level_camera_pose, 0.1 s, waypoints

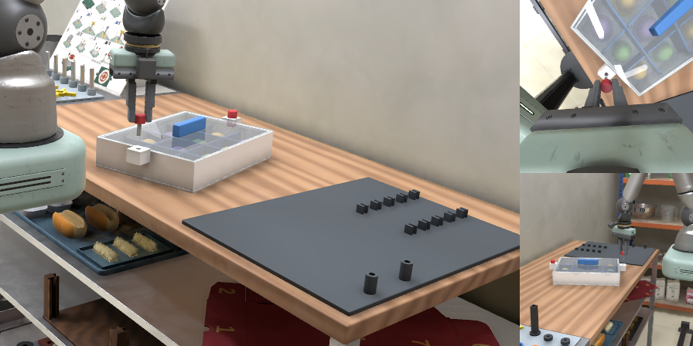R -193 368 1413, -1 100 0, 93 1 36, 20. Base. Camera 499, 3 31 95, 100 -8 0
R452592603499600500593501536020 B500500500

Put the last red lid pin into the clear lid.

R452596603500600500593501536000
